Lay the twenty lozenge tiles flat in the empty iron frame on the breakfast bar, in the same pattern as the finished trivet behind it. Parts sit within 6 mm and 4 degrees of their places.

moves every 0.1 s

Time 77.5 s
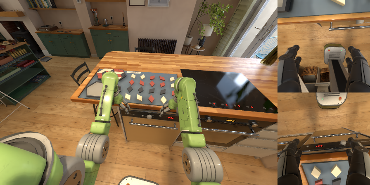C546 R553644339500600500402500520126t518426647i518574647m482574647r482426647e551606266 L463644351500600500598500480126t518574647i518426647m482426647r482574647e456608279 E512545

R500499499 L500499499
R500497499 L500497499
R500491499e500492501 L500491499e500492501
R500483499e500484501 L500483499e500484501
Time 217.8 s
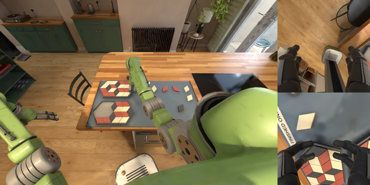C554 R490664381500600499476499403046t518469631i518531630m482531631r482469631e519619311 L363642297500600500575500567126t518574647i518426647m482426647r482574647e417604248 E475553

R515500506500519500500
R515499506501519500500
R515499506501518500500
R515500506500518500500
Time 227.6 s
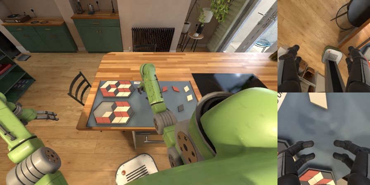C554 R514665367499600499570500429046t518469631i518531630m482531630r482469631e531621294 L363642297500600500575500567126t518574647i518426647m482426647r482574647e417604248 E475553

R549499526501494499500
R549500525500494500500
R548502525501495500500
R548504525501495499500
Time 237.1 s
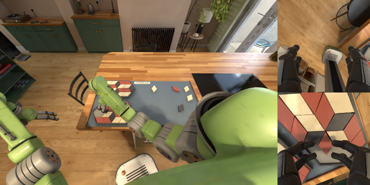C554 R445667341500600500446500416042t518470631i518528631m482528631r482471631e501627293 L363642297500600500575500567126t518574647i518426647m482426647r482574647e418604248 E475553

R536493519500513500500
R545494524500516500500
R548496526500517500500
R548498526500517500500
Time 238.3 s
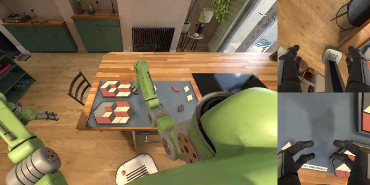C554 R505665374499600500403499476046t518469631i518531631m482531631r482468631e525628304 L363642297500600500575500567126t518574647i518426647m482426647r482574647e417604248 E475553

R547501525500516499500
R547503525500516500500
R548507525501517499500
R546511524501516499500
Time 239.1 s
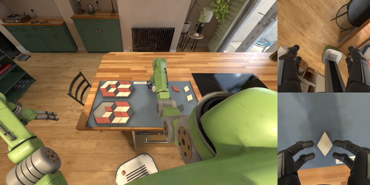C554 R533672390500600500401500513046t518469631i518531631m482531631r482468631e536627315 L363642297500600500575500567126t518574647i518426647m482426647r482574647e417604248 E475553

R500500499
hold
hold
hold
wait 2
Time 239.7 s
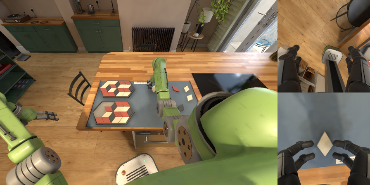C554 R533672391500600500401500513046t518469631i518531631m482531631r482468631e536627315 L363642297500600500575500567126t518574647i518426647m482426647r482574647e417604248 E475553

R500499498
R499499498
R499499498
hold
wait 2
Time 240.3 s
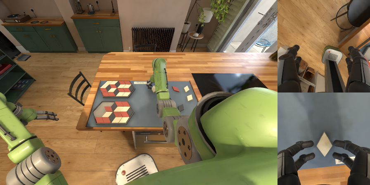C554 R533672390500600500401500513046t518469631i518531631m482531631r482468631e536627315 L363642297500600500575500567126t518574647i518426647m482426647r482574647e417604248 E475553

R500508499t500504500i500495500m500495500r500504500
R499515500
R500512500t500503500i500495500m500495500
Rt500505500i500495500m500495500r500506499
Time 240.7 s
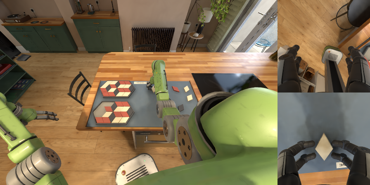C554 R533677391500600500401500513038t518472631i518527631m482526631r482472631e536628315 L363642297500600500575500567126t518574647i518426647m482426647r482574647e417604248 E475553

Ri500495500m500495500r500506499
Ri500495500m500495500
Rt500502500i500495500m500495500r500505500
Rt500502500i500495500m500495500r500505500
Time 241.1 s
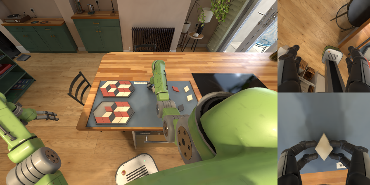C554 R533677391500600500401500513029t518476631i518521631m482521631r482478630e536628314 L363642297500600500575500567126t518574647i518426647m482426647r482574647e417604248 E475553

Rt500503500i500495500m500495500r500505500
R500499499t500504500i500500499m500500499r500500499
Rt500501499i500497498m500497498r500503498
Rt500503498i500494497m500493497r500507497
R500497499t500503497i500492497m500492496
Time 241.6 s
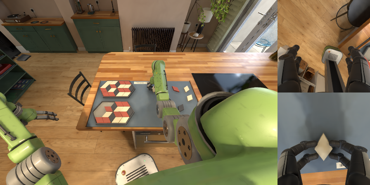C554 R533677391500600500401500513027t518478631i518520631m482520631r482478631e536628314 L363642297500600500575500567126t518574647i518426647m482426647r482574647e417604248 E475553

R501494499
R501489499r500508497
R499485498500501500500
R490482494500504500500
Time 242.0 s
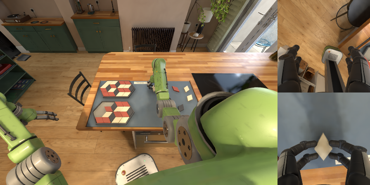C554 R532672390500600500401500514027t518477631i518520631m482520631r482478631e536627315 L363642297500600500575500567126t518574647i518426647m482426647r482574647e417604248 E475553

R479480489500507500500t500504498i500492497m500491496r500509496
R466483483499510500500t500505498r500510496
R457488480499512500500t500505497i500491496m500490495
R453492478500513500500
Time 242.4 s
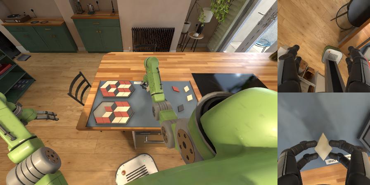C554 R517666383501600500405501530027t518477631i518520631m482520631r482478631e531627312 L363642297500600500575500567126t518574647i518426647m482426647r482574647e417604248 E475553

R453495478500513501500
R454497478499513501500
R455498479499513500500
R455500478500513500500
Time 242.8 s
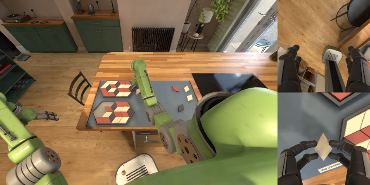C554 R496665374501600500412501548027t518477631i518520631m482520631r482478631e523629307 L363642297500600500575500567126t518574647i518426647m482426647r482574647e417604248 E475553

R455499478500513501500
R454499478500513501500
R454499478500513500500
R454499478500513501500
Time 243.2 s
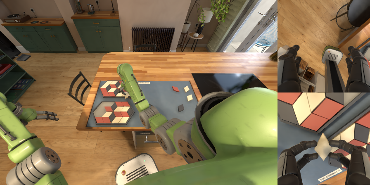C554 R476665365501600500424500565027t518477631i518520631m482520631r482478631e514630304 L363642297500600500575500567126t518574647i518426647m482426647r482574647e417604248 E475553

R455499479500513501500
R455500478500513501500
R455500478500513501500
R455502478500513501500
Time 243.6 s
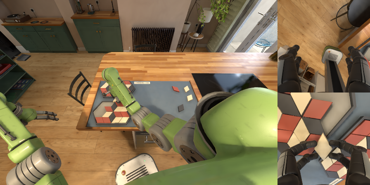C554 R455666356500600500438500578027t518477631i518520631m482520631r482478631e505630301 L363642297500600500575500567126t518574647i518426647m482426647r482574647e417604248 E475553

R457504479500513501500
R468506484500511501500
R480505490500508501500
R491503494
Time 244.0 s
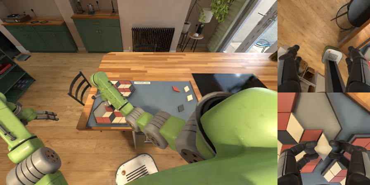C554 R443668350500600500450500586027t518477631i518520631m482520631r482478631e498627300 L363642297500600500575500567126t518574647i518426647m482426647r482574647e418604248 E475553

R498500498500501501500
hold
hold
R502499499
hold
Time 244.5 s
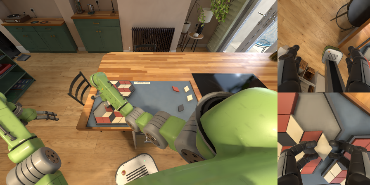C554 R442669350500600500450500587027t518477631i518520631m482520631r482478631e497627299 L363642297500600500575500567126t518574647i518426647m482426647r482574647e417604248 E475553

hold
hold
R503499500
hold
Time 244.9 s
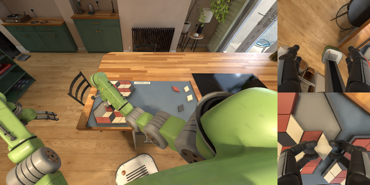C554 R442669350500600500450500587027t518477631i518520631m482520631r482478631e497627299 L363642297500600500575500567126t518574647i518426647m482426647r482574647e418604248 E475553

hold
hold
R502502500500501500500
R502505501499501499500
R502505501
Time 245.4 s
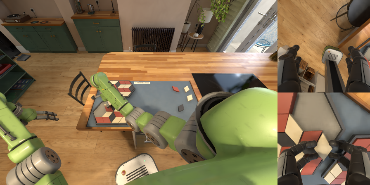C554 R442670350501600499451501587027t518477631i518520631m482520631r482478631e497627300 L363642297500600500575500567126t518574647i518426647m482426647r482574647e417604248 E475553

R501504500
R502503499
R503501498
R503501498
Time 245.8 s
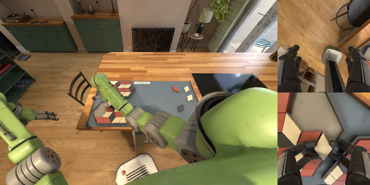C554 R443672350501600499451501587027t518477631i518520631m482520631r482478631e497628299 L363642297500600500575500567126t518574647i518426647m482426647r482574647e418604248 E475553

R502502499
hold
hold
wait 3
Rt500503499i500495499m500495498r500505498
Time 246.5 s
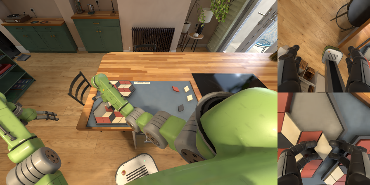C554 R443673350501600499451501587027t518477631i518520631m482520631r482478631e498628299 L363642297500600500575500567126t518574647i518426647m482426647r482574647e418604248 E475553

R501498499t500501500i500499500m500499500r500501500
R501497499t500499500i500501500m500501500r500499500
R502496499t500498500i500502500m500502500r500498500
R502491499t500497500i500503500m500503500r500497500
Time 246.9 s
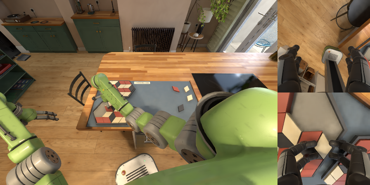C554 R443672350501600499451501587028t518477631i518521631m482520631r482477631e497628299 L363642297500600500575500567126t518574647i518426647m482426647r482574647e418604248 E475553

R504486499t500494500i500507500m500508500r500494500
R513486500500499500500t500493500i500510500m500510500r500492500
R525489502500498500500m500508499
R534492502500497500500
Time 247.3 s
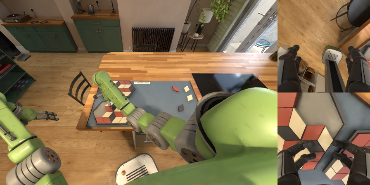C554 R448667351501600500449501586044t518470631i518529631m482529631r482470631e500629299 L363642297500600500575500567126t518574647i518426647m482426647r482574647e418604248 E475553

R539495502500496500500r500499499
R543496502500496500500
R549497502500496500500
R554498501500495500500
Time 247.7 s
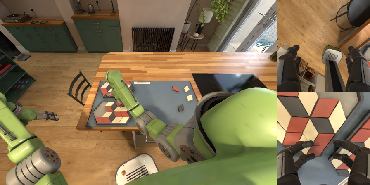C554 R466665352500600500444500583047t518469631i518531631m482531631r482469630e511630295 L363642297500600500575500567126t518574647i518426647m482426647r482574647e417604248 E475553

R554498501500495499500
R554499501500495499500
R554500500500495499500
R554500499500495499500
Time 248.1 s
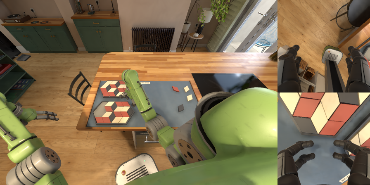C554 R489665352500600500438500578047t518469631i518531631m482531631r482469630e524630289 L363642297500600500575500567126t518574647i518426647m482426647r482574647e417604248 E475553

R555499499500496499500
R554499498500496500500
R554499497500495500500
R555500497500495499500
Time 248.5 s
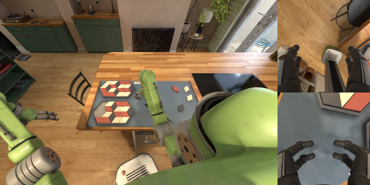C554 R512665351499600500433500574047t518469631i518531631m482531631r482469630e533630282 L363642297500600500575500567126t518574647i518426647m482426647r482574647e417604248 E475553

R554500496500495499500
R554500496500495499500
R554500495500495499500
R553500494500495499500
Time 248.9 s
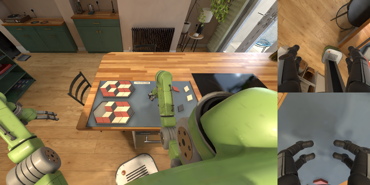C554 R536665349499600500427500569047t518469631i518531631m482531631r482469630e538629277 L363642297500600500575500567126t518574647i518426647m482426647r482574647e417604248 E475553

R554499493500496499500
R554500493500496499500
R554503492500495499500
R554505492500495499500
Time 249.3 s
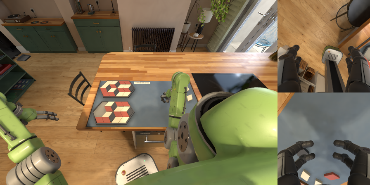C554 R558665346499600500423500563047t518469631i518531631m482531631r482469630e542628276 L363642297500600500575500567126t518574647i518426647m482426647r482574647e417604248 E475553

R554509492500495499500
R549512492500495499500
R536513494501496499500
R522511496
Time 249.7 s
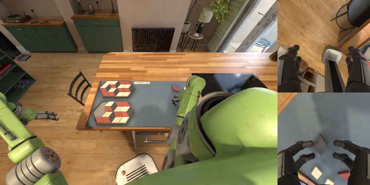C554 R578670343499600500418499558047t518469631i518531631m482531631r482469630e546629277 L363642297500600500575500567126t518574647i518426647m482426647r482574647e417604248 E475553

R510506498
R504501499500500499500
hold
hold
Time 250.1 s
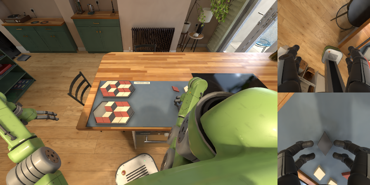C554 R581672343500600500418500557047t518469631i518531631m482531631r482469630e547630277 L363642297500600500575500567126t518574647i518426647m482426647r482574647e417604248 E475553

R500500499
hold
hold
hold
R499500499
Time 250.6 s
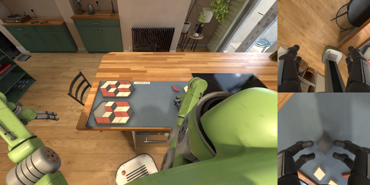C554 R581672343500600500418500557047t518469631i518531631m482531631r482469630e547630277 L363642297500600500575500567126t518574647i518426647m482426647r482574647e417604248 E475553

R498500499
hold
hold
hold
R501508500t500503499i500496499m500496500r500504500
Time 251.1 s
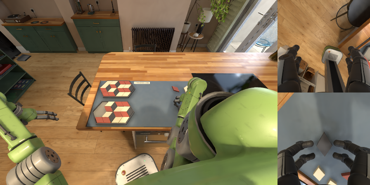C554 R581672343500600500418500557047t518469631i518531631m482531631r482469630e547630277 L363642297500600500575500567126t518574647i518426647m482426647r482574647e417604248 E475553

R500516501500499500500t500504499m500495500r500505500
R500512500t500504500i500495500m500495500
Rt500505500i500495500m500495500r500505500
Ri500495500m500495500r500505500
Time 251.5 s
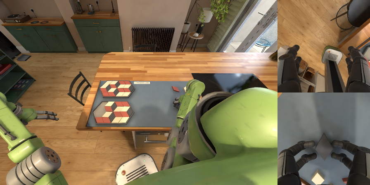C554 R581677343500600500418500557037t518473630i518527631m482526630r482474630e547632277 L363642297500600500575500567126t518574647i518426647m482426647r482574647e417604248 E475553

Rt500503500i500495500m500495500r500505500
Rt500502500i500495500m500495500r500505500
Rt500503500i500495500m500495500r500505500
R500500500t500503500i500495500m500495500r500505500
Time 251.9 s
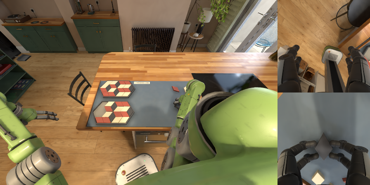C554 R581677343500600500418500557028t518477630i518521631m482520631r482479631e547632277 L363642297500600500575500567126t518574647i518426647m482426647r482574647e417604248 E475553

Rt500504500i500501500m500500499r500499500
Rt500500499i500498499m500498499r500502499
Rt500502498i500495497m500495497r500506497
R501498499t500503497i500491496m500491496r500508496
R501495499t500504498
R500490499m500492497
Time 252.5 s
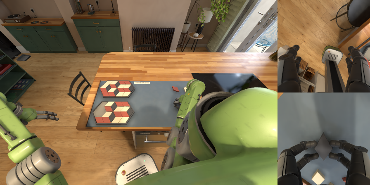C554 R581676343500600500418500557027t518477630i518521631m482520631r482479631e547632277 L363642297500600500575500567126t518574647i518426647m482426647r482574647e417604248 E475553

R498485499
R488482501500498500500r500509496
R476481504500496500500t500505498i500491496m500491496r500510496
R462483507500495500500
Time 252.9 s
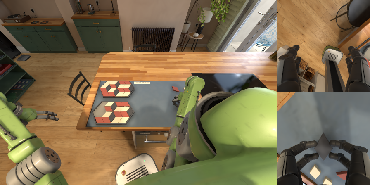C554 R575669345500600500416500554027t518478630i518521631m482520631r482479631e545629277 L363642297500600500575500567126t518574647i518426647m482426647r482574647e417604248 E475553

R452487509500495500500
R448492509500494501500
R447495507500494501500
R448498506500494501500
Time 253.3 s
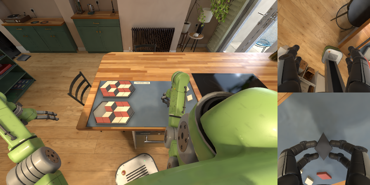C554 R553665348501600500412501547027t518478630i518521631m482520631r482479631e541628277 L363642297500600500575500567126t518574647i518426647m482426647r482574647e417604248 E475553

R448499504500494501500
R447499503500494501500
R447499502500494501500
R447500502500494501500
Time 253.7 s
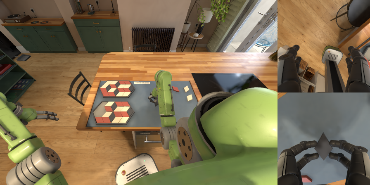C554 R530665350501600500408501539027t518478630i518521631m482520631r482479631e537628278 L363642297500600500575500567126t518574647i518426647m482426647r482574647e417604248 E475553

R447500500500494501500
R447499499500494501500
R447499498501494501500
R447500496500494501500
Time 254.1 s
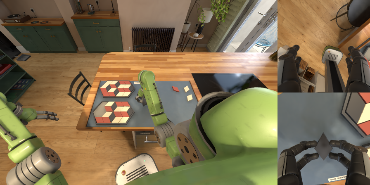C554 R507665350501600500405501530027t518478630i518521631m482520631r482479631e531629282 L363642297500600500575500567126t518574647i518426647m482426647r482574647e417604248 E475553

R447499494500494501500
R448499493500494501500
R448499493500494502500
R448499492500494502500
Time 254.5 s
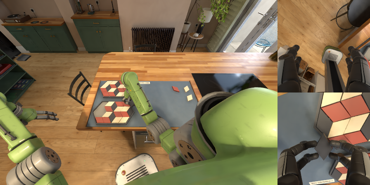C554 R484665347501600500402501521027t518478630i518521631m482520631r482479631e522629287 L363642297500600500575500567126t518574647i518426647m482426647r482574647e417604248 E475553

R448499490500494501500
R449499488500494501500
R449499487500494501500
R449500486501494501500
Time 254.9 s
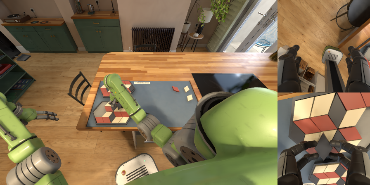C554 R461665342501600500401501512027t518478630i518521631m482520631r482479631e511628290 L363642297500600500575500567126t518574647i518426647m482426647r482574647e417604248 E475553

R450501485500494501500
R451503484500494501500
R453504483500494501500
R464505486500496502500
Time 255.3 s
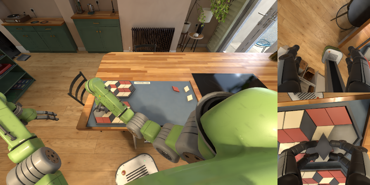C554 R439667335502600499400502503027t518478630i518521631m482520631r482479631e498626291 L363642297500600500575500567126t518574647i518426647m482426647r482574647e418604248 E475553

R478505491501497502500
R491503496500498501500
R498500498500499501500
hold
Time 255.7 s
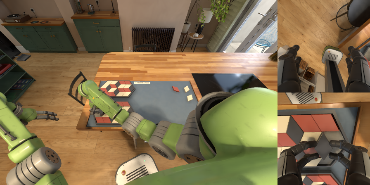C554 R432669333501600500400501500027t518478630i518521631m482520631r482479631e494625291 L363642297500600500575500567126t518574647i518426647m482426647r482574647e418604248 E475553

hold
hold
hold
hold
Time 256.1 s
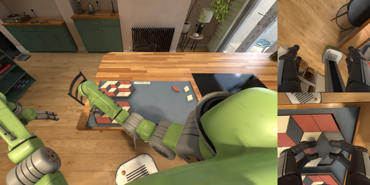C554 R432669333500600500400500500027t518478630i518521631m482520631r482479631e494625291 L363642297500600500575500567126t518574647i518426647m482426647r482574647e417604248 E475553

hold
R503499500
hold
hold
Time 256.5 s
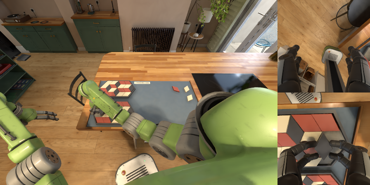C554 R433669333500600500400500500027t518478630i518521631m482520631r482479631e495626291 L363642297500600500575500567126t518574647i518426647m482426647r482574647e418604248 E475553

Re501482500
Re501482500
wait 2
R501502500r500511494
R500506501500501499500
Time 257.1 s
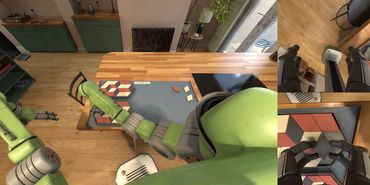C554 R432670333500600500400500501027t518478630i518521631m482520631r482479631e495626291 L363642297500600500575500567126t518574647i518426647m482426647r482574647e417604248 E475553

R500507501
R501505500
R503504500
R504502500
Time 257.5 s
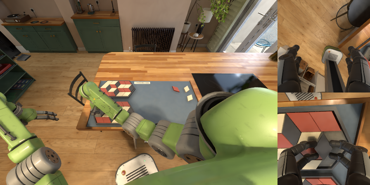C554 R433672334501600500400501501027t518478630i518521631m482520631r482479631e494626291 L363642297500600500575500567126t518574647i518426647m482426647r482574647e418604248 E475553

R504501500
hold
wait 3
R501498499t500502499i500495498m500495498r500505497
Rt500499500i500499500m500499500r500501500
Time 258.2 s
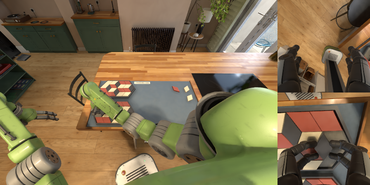C554 R433672334501600500400501501027t518478630i518521631m482520631r482479631e495626291 L363642297500600500575500567126t518574647i518426647m482426647r482574647e418604248 E475553

R501497499i500501500m500501500r500499500
R502496499t500498500i500502500m500502500r500498500
R502491500t500497500i500503500m500503500r500497500
R503487501t500493501i500508500m500509500r500492500
